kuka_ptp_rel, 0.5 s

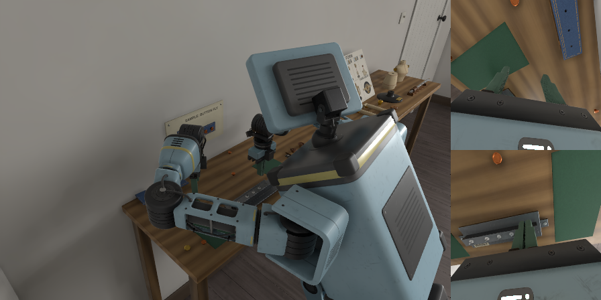R joints 120 32 -80 122 91 -99 95, 412 -102 868, 1 0 -100, -10 -100 0, 1. L joints 125 30 -85 94 -87 97 -75, 541 131 883, -1 0 -100, 65 -76 -1, 66. Torso joints 309. Base. Camera -144 779 1623, 54 -65 -53, -77 -64 -1

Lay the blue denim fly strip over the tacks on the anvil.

R: PTP_REL {A1 -1.52, A2 -1.67, A3 -1.39, A4 3.36, A5 -1.71, A6 1.11, A7 4.85}
R: GRIP(0.4)
L: PTP_REL {A1 -0.04, A2 -2.67, A3 -0.60, A4 -16.34, A5 -2.06, A6 -0.48, A7 9.86}
